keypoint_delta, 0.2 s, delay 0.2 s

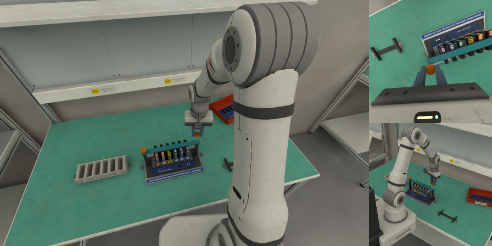R 58 589 488, 1 100 0, -100 1 2, 23. Base. Camera 775, 0 73 68, 100 0 0

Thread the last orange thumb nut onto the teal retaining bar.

R502520499476501502521501501 B500500500
